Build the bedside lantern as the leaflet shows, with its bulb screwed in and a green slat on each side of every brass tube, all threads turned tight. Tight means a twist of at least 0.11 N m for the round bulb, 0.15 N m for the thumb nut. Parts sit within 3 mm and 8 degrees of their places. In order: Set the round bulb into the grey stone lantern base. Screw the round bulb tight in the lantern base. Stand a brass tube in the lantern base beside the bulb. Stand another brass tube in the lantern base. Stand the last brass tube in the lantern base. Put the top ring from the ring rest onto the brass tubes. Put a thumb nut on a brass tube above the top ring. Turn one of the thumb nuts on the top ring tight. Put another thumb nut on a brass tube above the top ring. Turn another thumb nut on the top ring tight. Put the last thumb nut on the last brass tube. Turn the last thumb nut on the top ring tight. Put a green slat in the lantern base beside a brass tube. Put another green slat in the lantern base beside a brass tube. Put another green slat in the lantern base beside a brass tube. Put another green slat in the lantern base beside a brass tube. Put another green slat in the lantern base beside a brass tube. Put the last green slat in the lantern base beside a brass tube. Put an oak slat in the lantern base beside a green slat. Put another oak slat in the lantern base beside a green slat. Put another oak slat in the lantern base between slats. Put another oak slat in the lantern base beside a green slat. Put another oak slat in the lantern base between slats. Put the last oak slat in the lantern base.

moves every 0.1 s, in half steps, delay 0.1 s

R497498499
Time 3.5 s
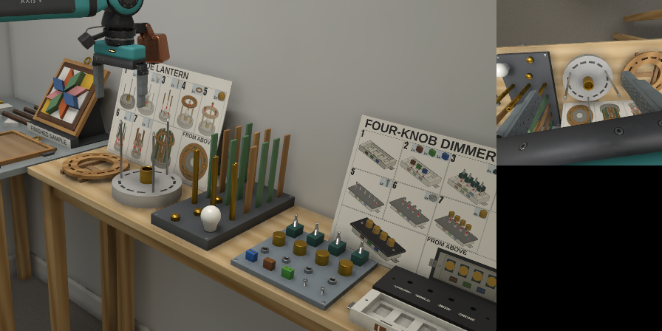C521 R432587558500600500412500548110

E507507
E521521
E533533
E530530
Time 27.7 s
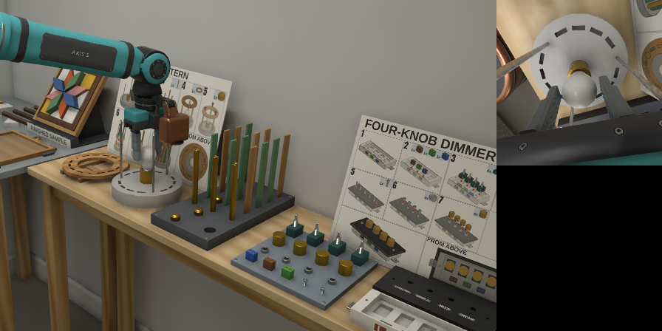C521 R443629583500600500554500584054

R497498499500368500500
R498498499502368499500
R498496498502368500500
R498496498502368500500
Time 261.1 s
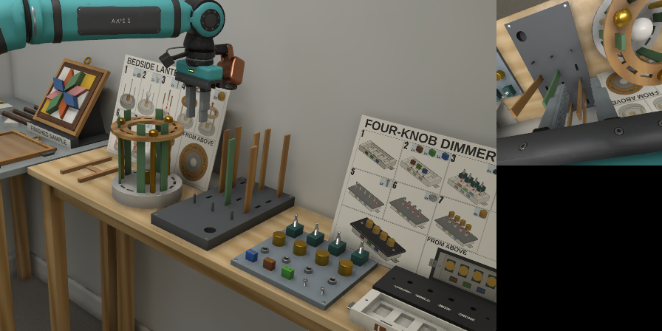C521 R480597565499600500425499566032

R605530474500492497500
R577550482499494498500
R545564488499496498500
R515558496
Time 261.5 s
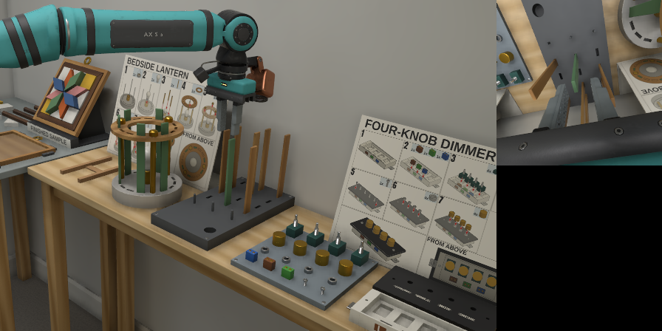C521 R496605561500600500422500563032

R500544497
R499522498
R499510498
hold
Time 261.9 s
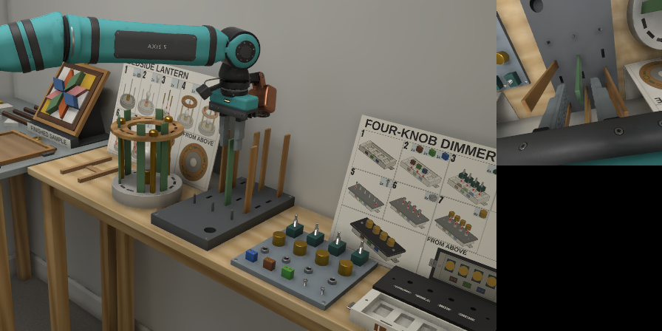C521 R496611561500600500422500563032

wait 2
R498494501
R498494501500500500468
hold
R498496501
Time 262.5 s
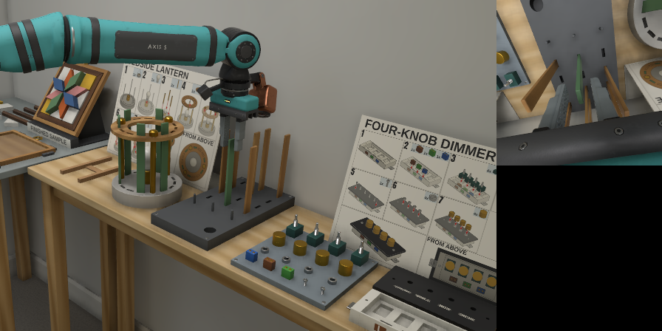C521 R497611561500600500422500563020

hold
R497492500
R497466500
R497434500
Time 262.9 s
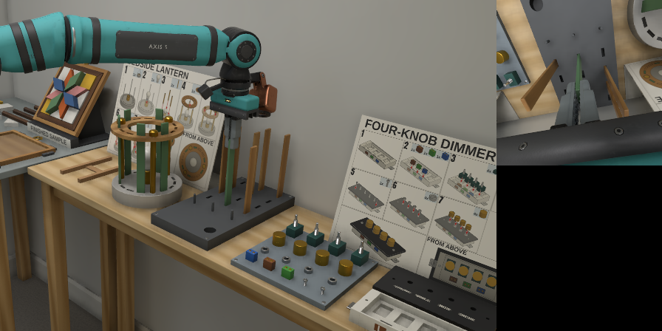C521 R497611562500600500422500563005

R497400500
R497380500500496500500
R497376500500484500500
R497384500500470500500
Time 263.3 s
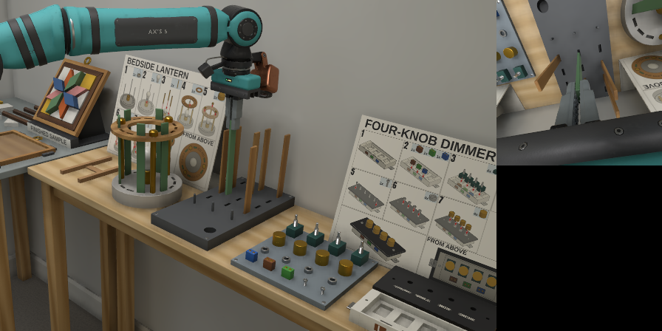C521 R497594562500600500421500561005

R496390498500460500500
R496392498500456500500
R496392498501454502500
R495396503501454502500
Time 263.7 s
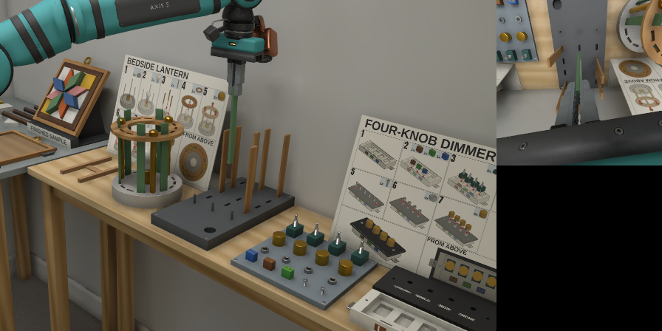C521 R497574562501600500409501541005

R474414520500454500500
R450432540500454500500
R430454555500454500500
R422470563500456500500
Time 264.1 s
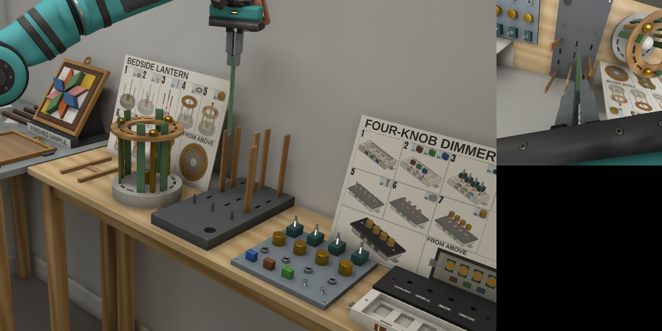C521 R492560566500600500401500514005

R419482565500456500500
R417486565500456500500
R416488566500454500500
R417492566502456500500
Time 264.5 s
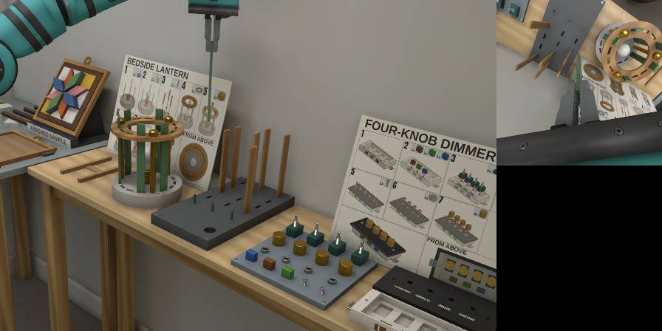C521 R478557578501600500401501487005

R420496566502456500500
R426498560502460500500
R442504545500468500500
R461510530499480502500
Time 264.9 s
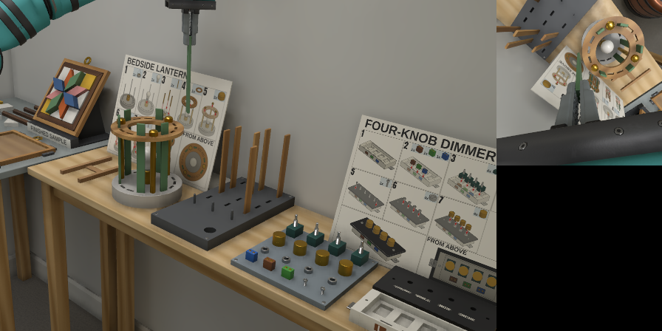C521 R465557589501600501408501462005

R478508514
R488502506502496501500
hold
hold
